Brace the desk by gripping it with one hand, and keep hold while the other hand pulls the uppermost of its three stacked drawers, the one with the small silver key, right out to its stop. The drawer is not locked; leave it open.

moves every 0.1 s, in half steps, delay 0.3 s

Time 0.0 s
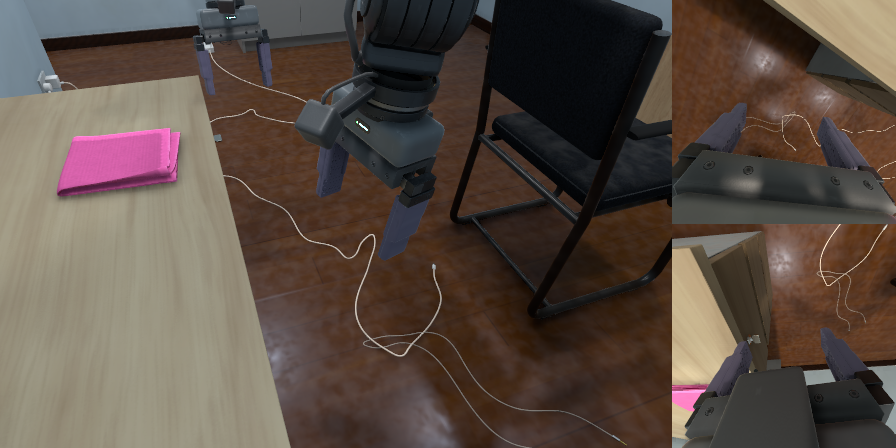C543 R460590438508597477591502541094e528528487 L508579335485599502441489580094e588493319

hold
R502502506498500501500 L500502504503498503500
R506506515493500505500 L499504513508492510500
R513510525490500508500 L499506524511486517500
R516514534489500511500 L500508532513482521500
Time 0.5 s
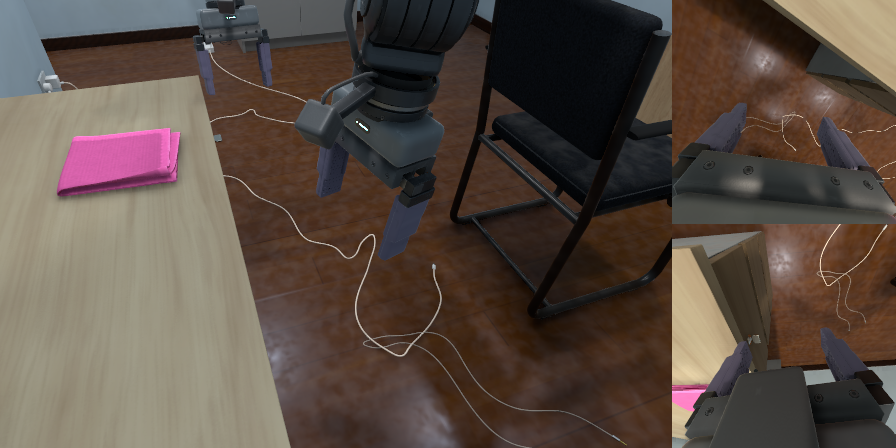C543 R460590438508597477591503541094e528528487 L508579335485599502441489580094e588493319

R517514536488502513500 L501508534514478523500
R516514539489502515500 L500506537514476523500
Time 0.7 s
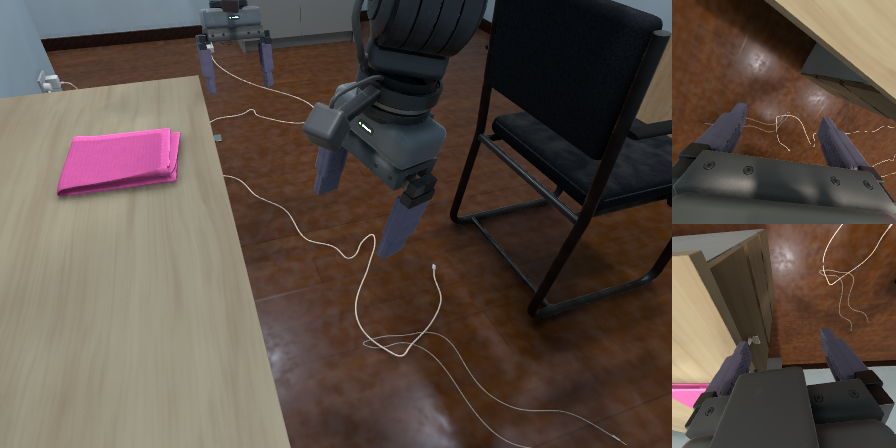C543 R460591440505596474591506541094e530529488 L507579336480598505439483577094e591493319

R519514540489502515500 L502506536513474521500
R519514542491504515500 L504506535510472520500
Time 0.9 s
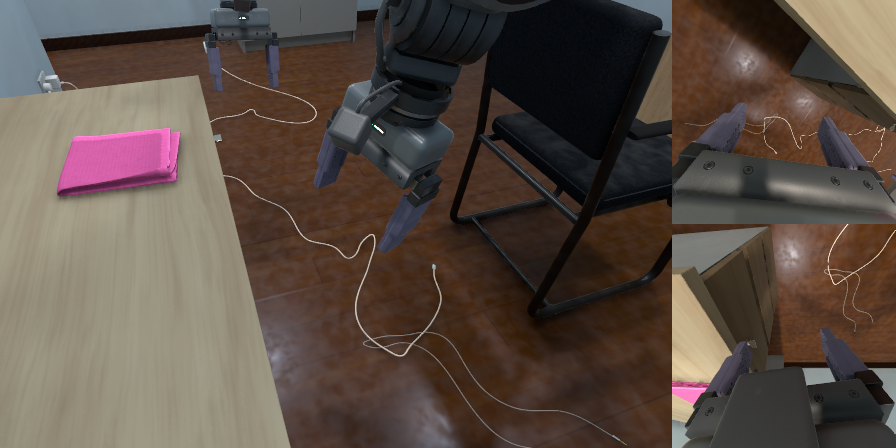C543 R462592444501595470591512541094e534531493 L507580340472595508435474571094e596492319

R519516542493506516500 L504504537508470520500
R519516542494508518500 L506502536509470518500
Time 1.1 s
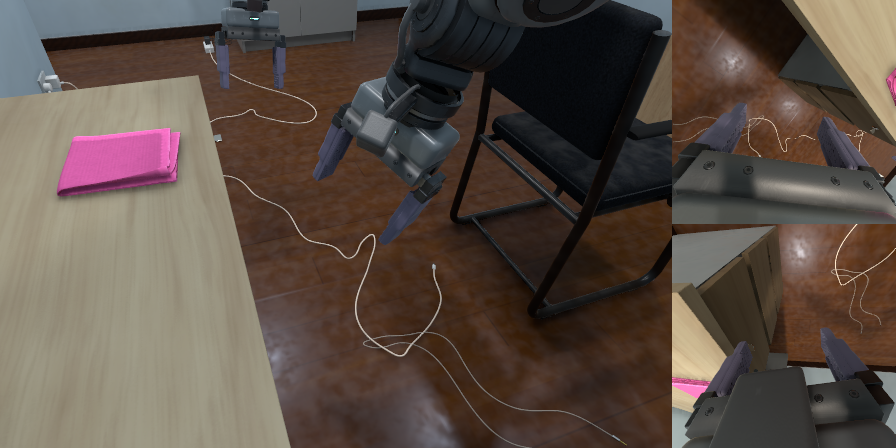C543 R464594448495594466590519539094e540532500 L507581344463592510431465563094e601491319

R519514542497508519500 L508504536508470514500
R519512542501508517500 L508502536506468515500
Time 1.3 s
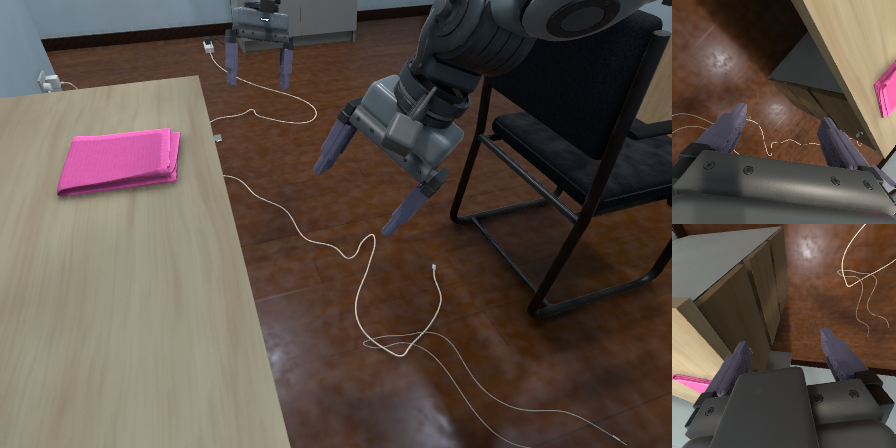C543 R466595453489592463589525537094e546533507 L508581348455589509427458554094e606491321

R519512542502508516500 L508500536507466512500
R521514541504508516500e544480555 L510500535508466510500
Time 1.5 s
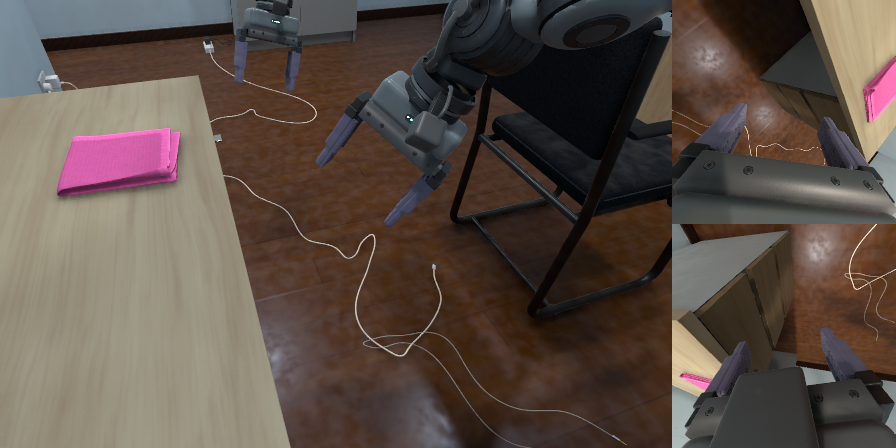C543 R469597457482591462588532534094e552532515 L509582352449586506424452543094e610492323

R519514540506508515500 L509500533507466506500
R518512538506510515500 L511500532508466503500
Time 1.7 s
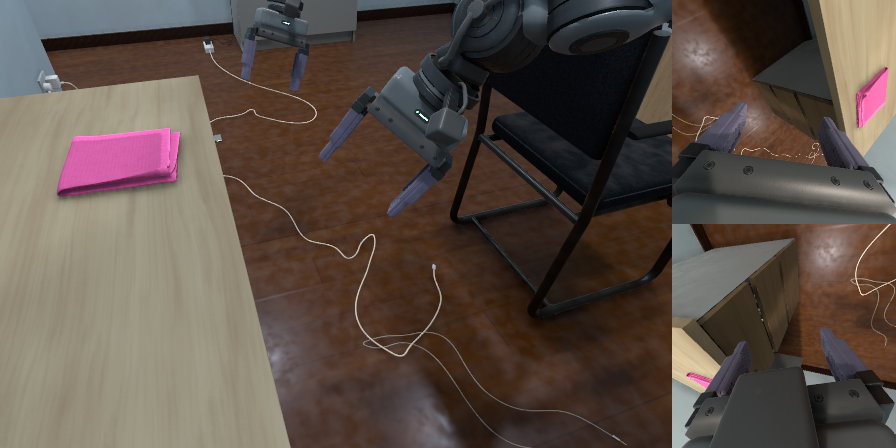C543 R471598462475589463587538531094e558531522 L510582357444583502422447532094e614494326

R517510536508510514500 L511498532509466501500
R518510534512510513500 L513496531510466498500
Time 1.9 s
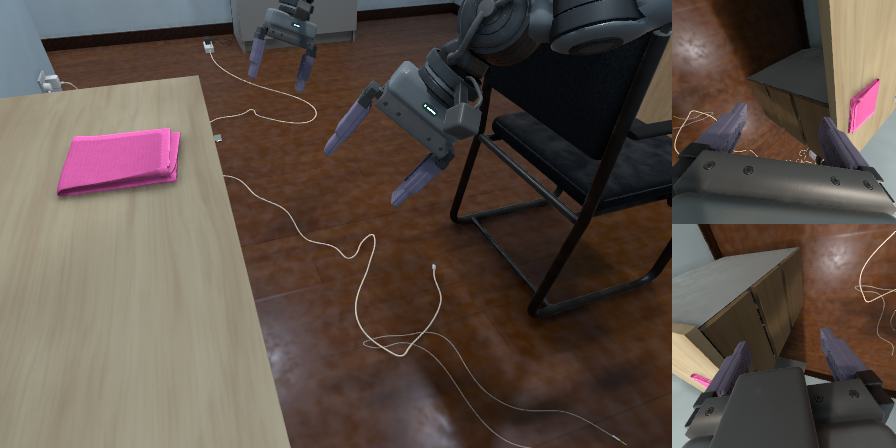C543 R473600466469588465586542529094e563528528 L511582360442581497420443520094e617497330

R516510533512510513500 L512496530512468493500
R516510533513508512500 L511496528513470490500
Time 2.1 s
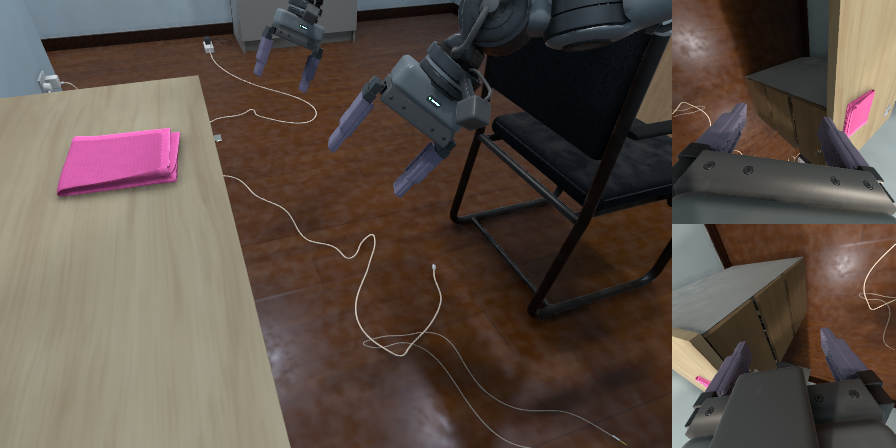C543 R475601471463587469584546527094e567526532 L512582364442581492419442507094e620501334

R513508527513506510500 L509496522511472491500e505528539
R510504520509506507500 L509496516509478490500e504522535
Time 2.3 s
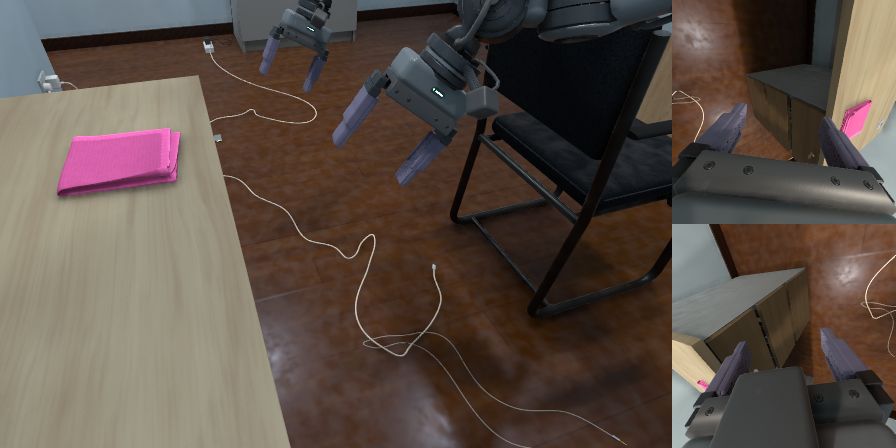C543 R477602474458587474583549526094e571524535 L514581367445582488418444494094e622505339

R508504514506504504500 L504496509506488493500
R502502504503502501500 L501498502
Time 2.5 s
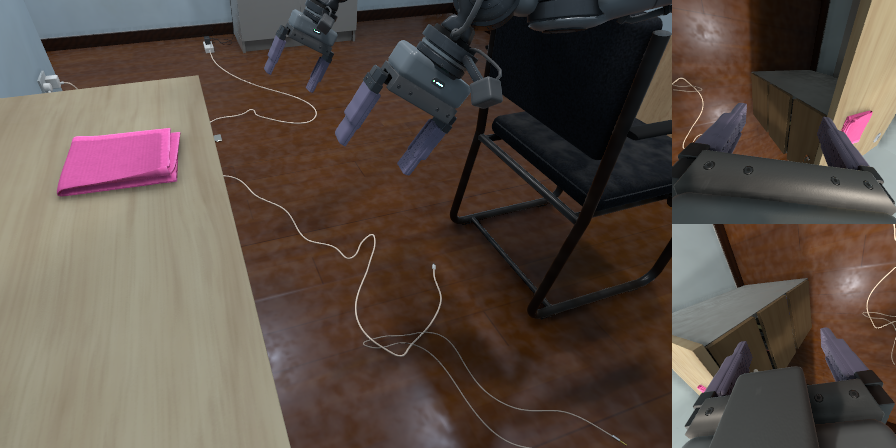C543 R479603478453586479582551527094e573523537 L515581370449585486417448482094e622508343

hold
L500500500500500500500
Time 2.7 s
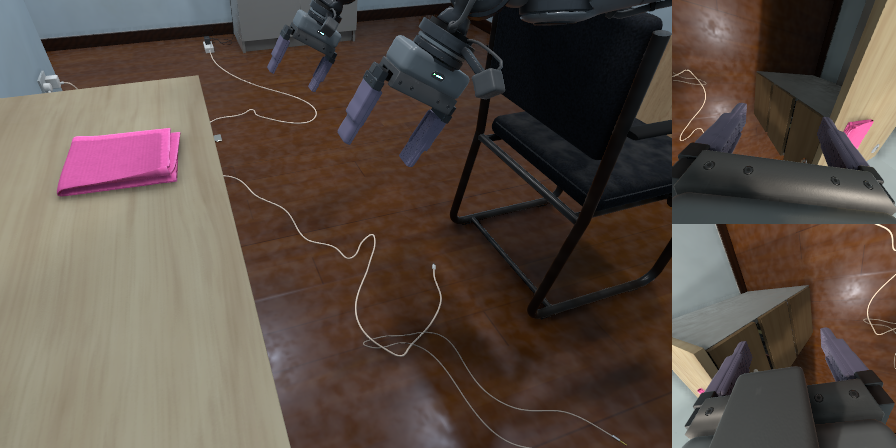C543 R480604480451585483581552527094e575522537 L516580372453587485417451474094e623510347

hold
B501504500
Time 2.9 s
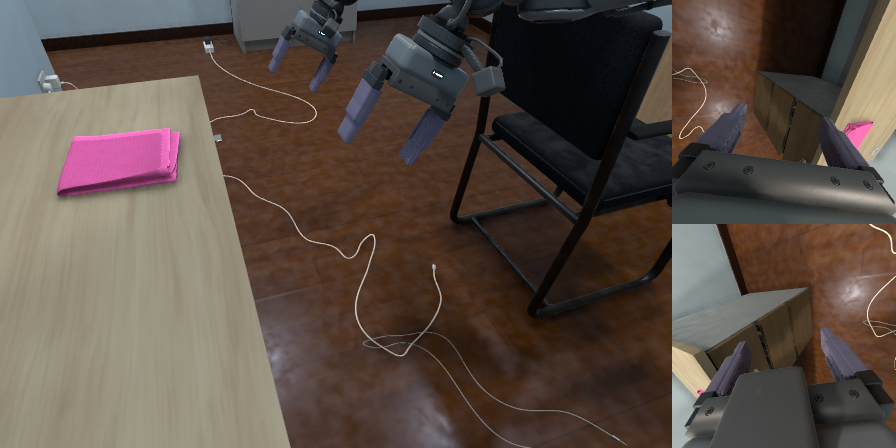C543 R480604480451585484581552527094e575522537 L516580372454587485417452473094e623511348

R500500500 B505515500
B510529500
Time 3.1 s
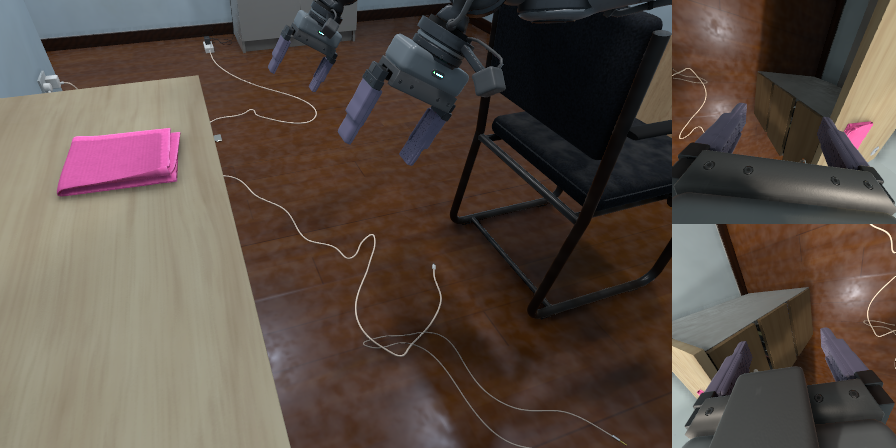C543 R480604480451585484581552527094e575522537 L516580372454587485417452473094e623511348

B514542501
B516550501
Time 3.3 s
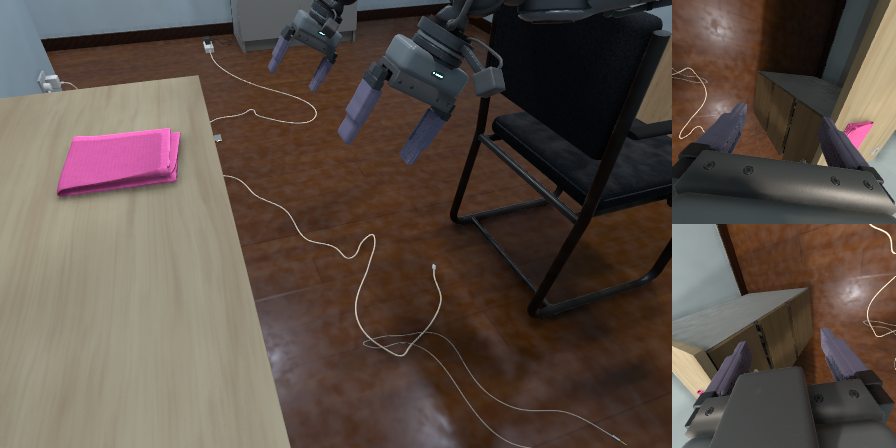C543 R480604480451585484581552527094e575522537 L516581372454588485417452473094e623511348

B517554501
B517553501
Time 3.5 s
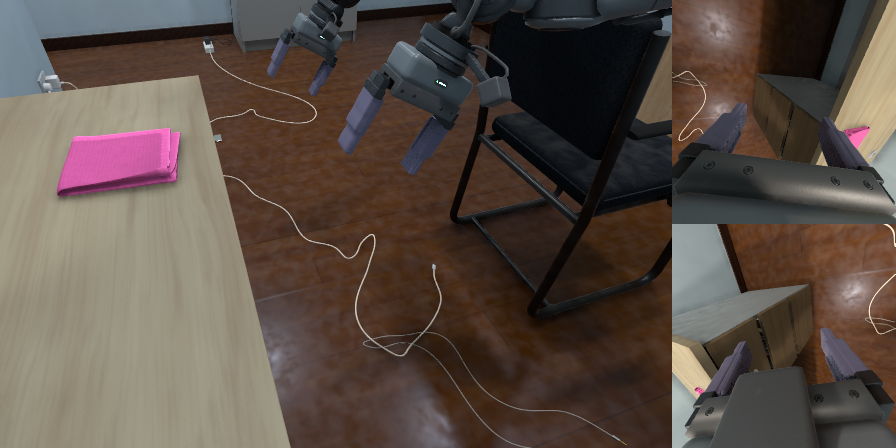C543 R480604472451585484581552527094e575522531 L516580364454587485417452473094e623511342

B516548501
B513539500
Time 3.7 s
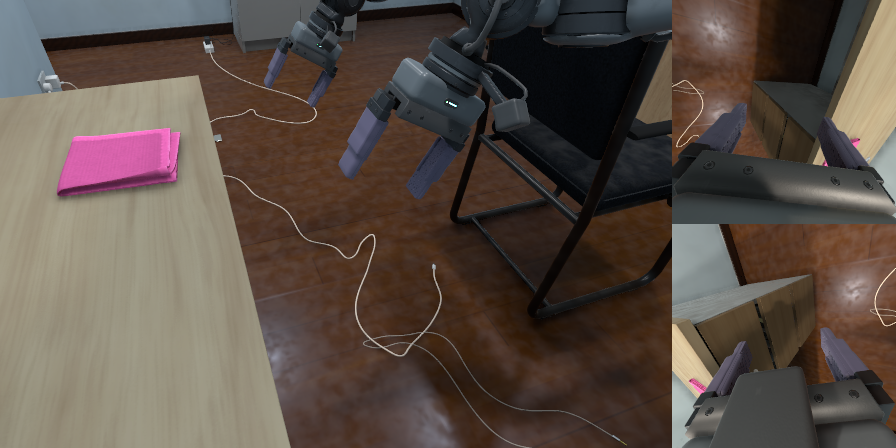C543 R480604458451585483581552527094e575522519 L516580350454587485417451473094e623511330

B509527500
B504512500
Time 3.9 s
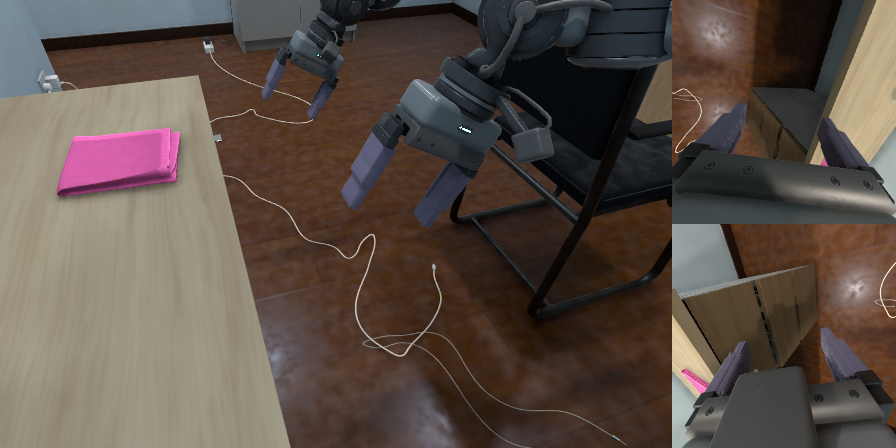C543 R480604445451585483581552527094e575522506 L516580337454587485417451473094e623511317

hold
hold
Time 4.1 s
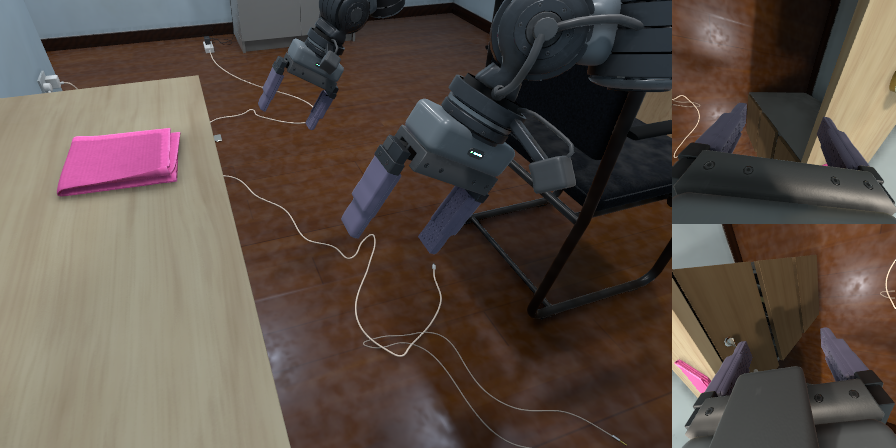C543 R480604436451585483581552527094e575522496 L516580328454587485417451473094e623511308

hold
hold
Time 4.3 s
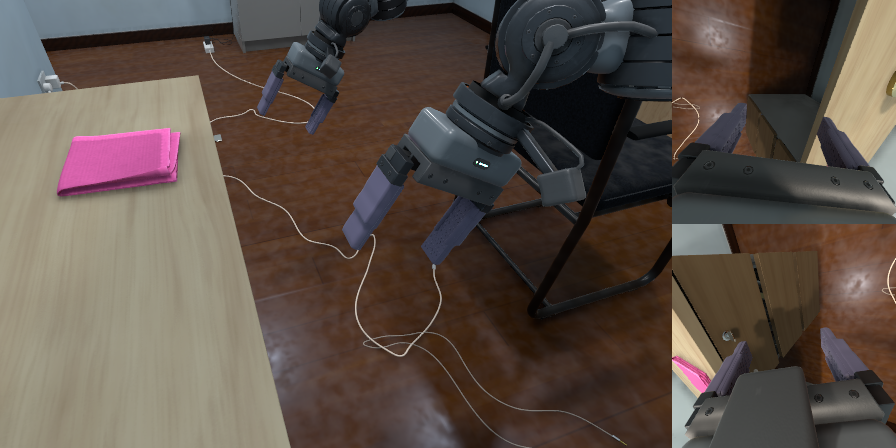C543 R480604434451585483581552527094e575522493 L516580326454587485417451473094e623511304

hold
hold
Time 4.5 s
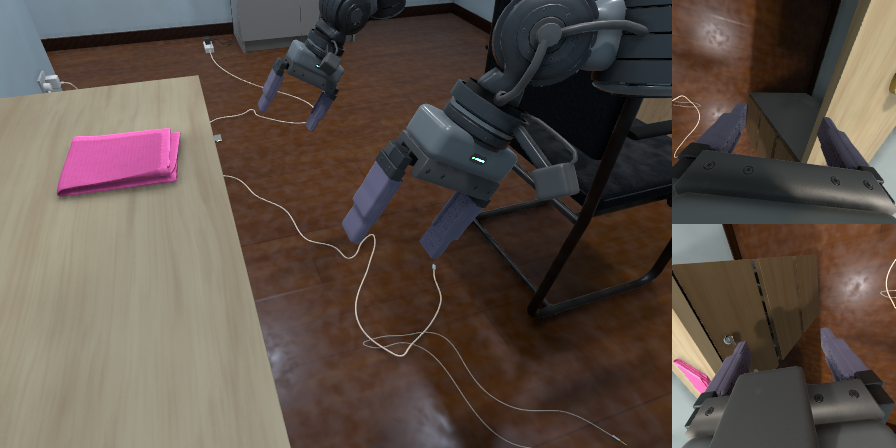C543 R480604437451585484581552527094e575522493 L516580329454588485417452472094e623511304

hold
hold
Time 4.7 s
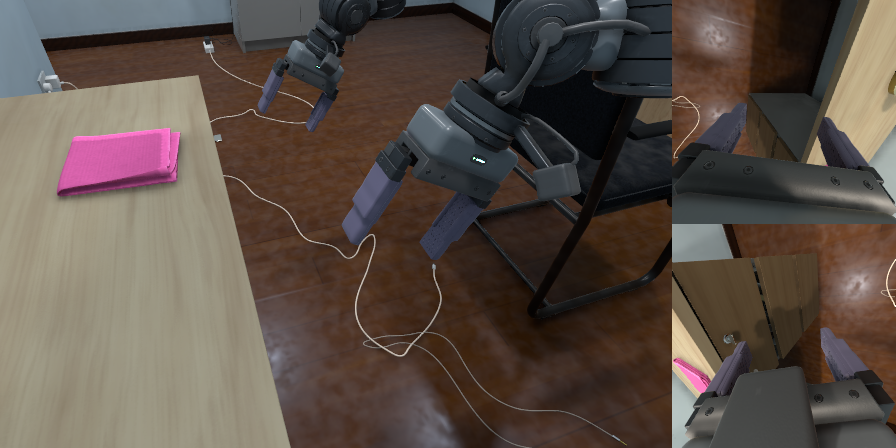C543 R480604436451585483581552527094e575522493 L516580328454587485417451473094e623511305

hold
R500504500 L500504500
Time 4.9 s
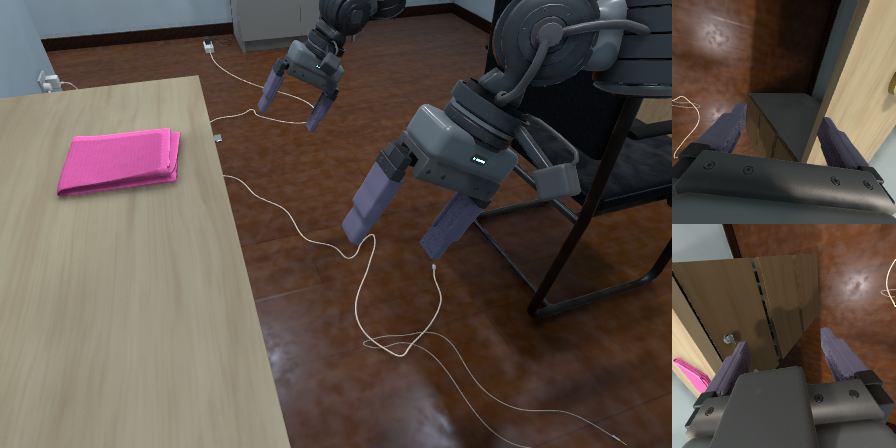C543 R480604436451585484581552527094e575522493 L516580328454587485417452473094e623511304

R500512500e500512500 L500512500e500512500
R500522500e500526500 L500522500e500526500
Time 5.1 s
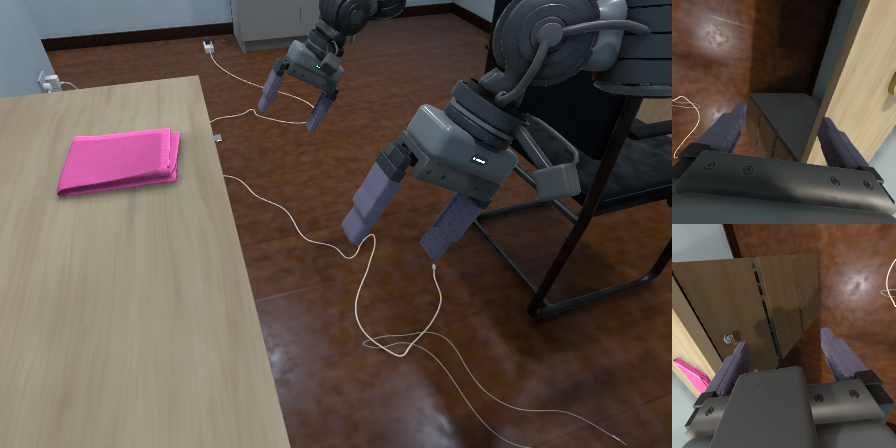C543 R480604436451585483581552527094e575522493 L516580328454587485417452473094e623511304

R500532500e501536502 L500532500e500536500
R500542500e500540500 L500542500e500540500
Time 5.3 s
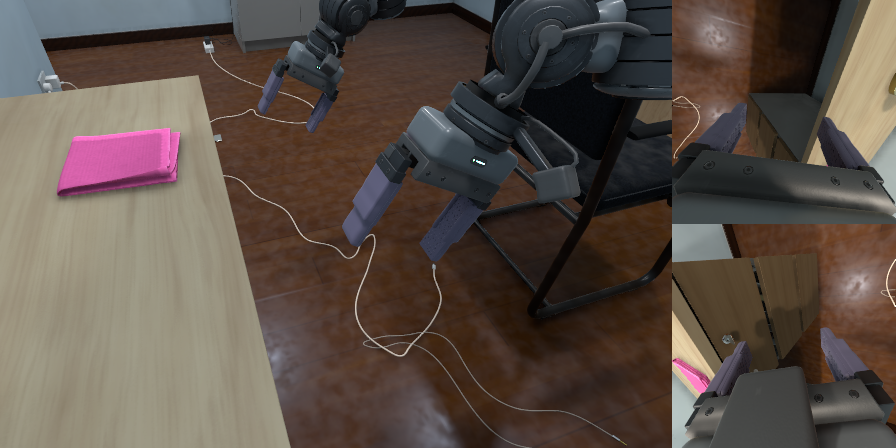C543 R480605436451585484581552527094e575522493 L516581328454587485417452473094e623511304

R500550500e498542496 L500550500e498542501
R500548500e498542496 L500548500e498542501
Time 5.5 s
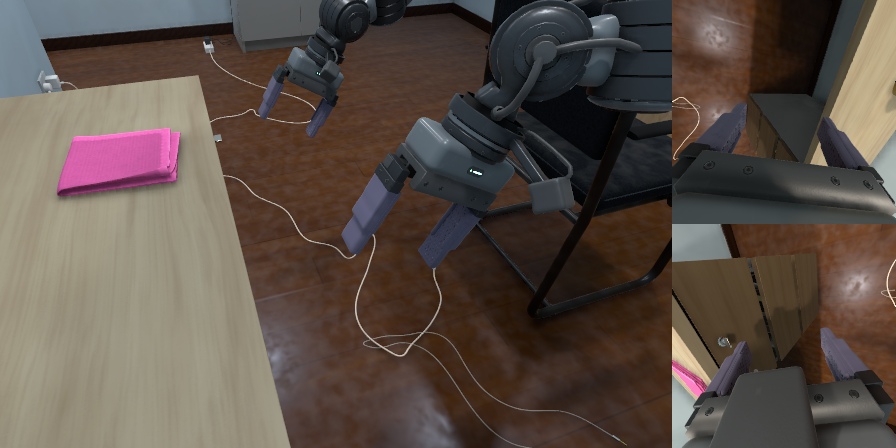C543 R480608436451585483581552527094e575524493 L516584328454587485417452473094e623513304

R500544500e499542498 L500544500e498542501
R500542500e500542500 L500542500e500542500
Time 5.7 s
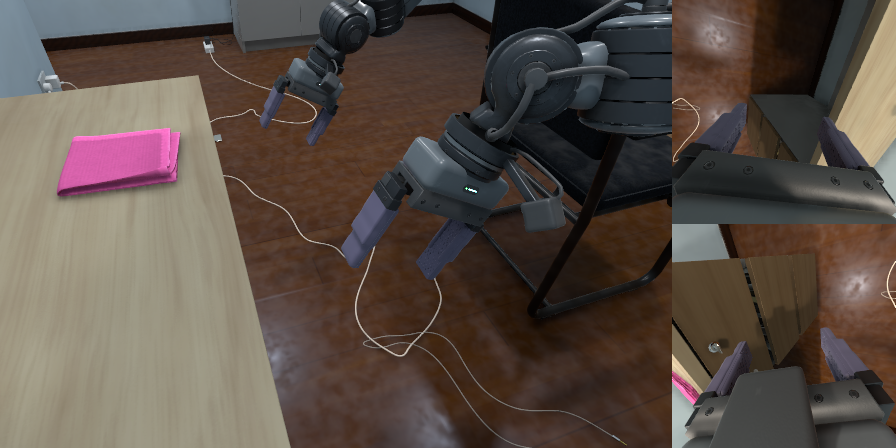C543 R480613436451585484581552527094e574529493 L516590328454587485417452473094e623518304

R500540500e500542500 L500540500e500542500
R500540500e500540500 L500540500e500542500
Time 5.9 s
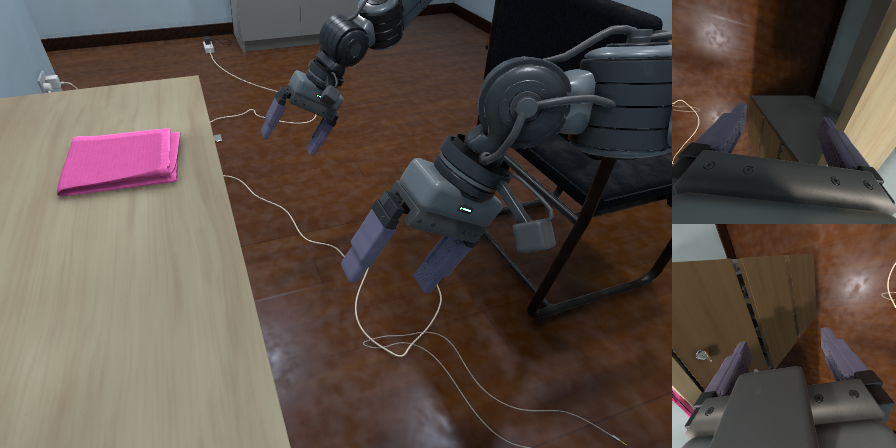C543 R480619436451585484581552527094e574534493 L516595328454587485417452473094e623523305

R500542500e500540500 L500540500e500540500
R500538500e500540500 L500538500e500540500
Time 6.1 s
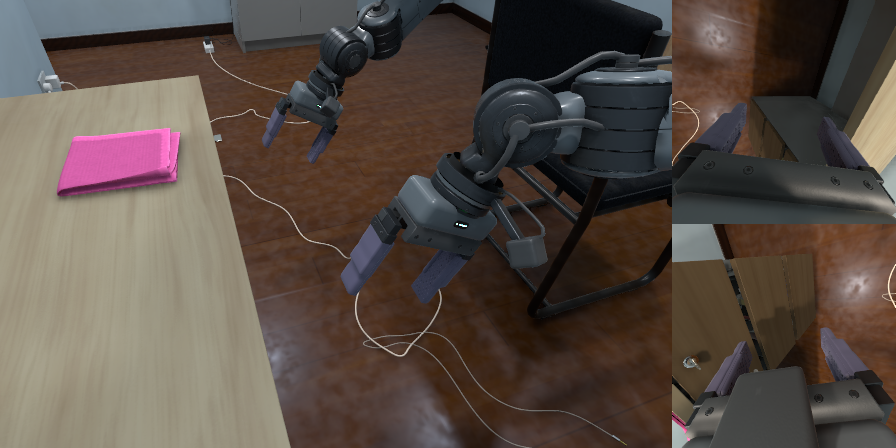C543 R480623436451585483581552527094e574538493 L516600328454587485417452473094e623527305

R500538500e500540500 L500540500e500540500
R500540500e500540500 L500540500e500540500
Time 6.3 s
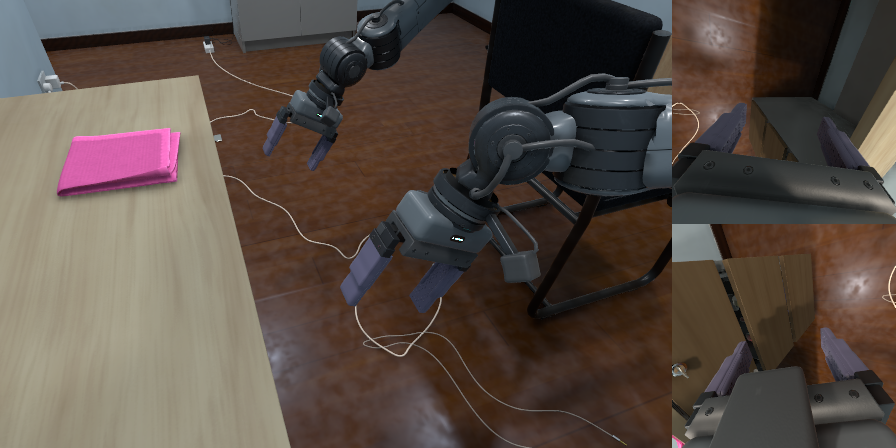C543 R480628436451585484581552527094e574543493 L516604328454587485417452473094e623532305

R500542500e500540500 L500540500e500540500
R500540500e500540500 L500538500e500540500
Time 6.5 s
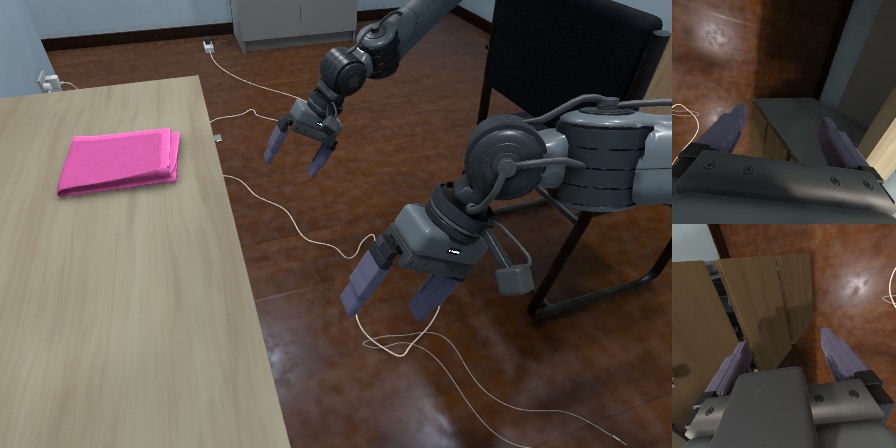C543 R480632436451585483581552527094e574548493 L516609328454587485417451473094e623536305

R500538500e501540502 L500538500e500540500
R500540500e500540500 L500540500e500540500
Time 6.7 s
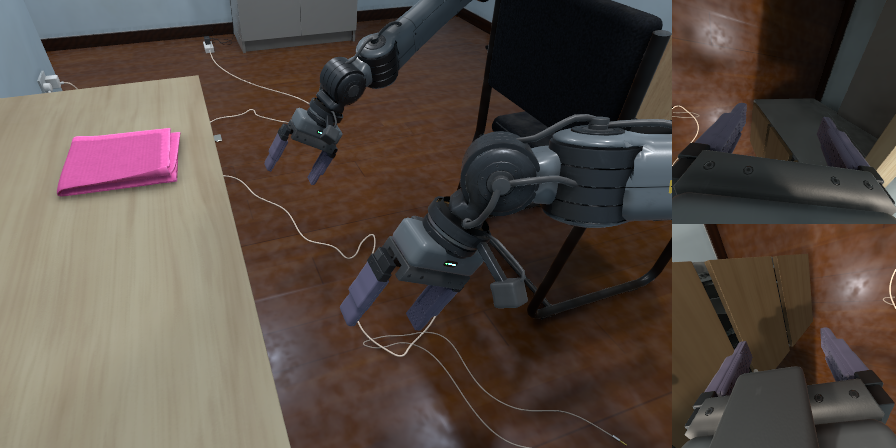C543 R480637436451585483581552527094e574552493 L516613328454587485417452473094e623541305

R500538500e500540500 L500540500e500540500
R500538500e500540500 L500540500e500540500
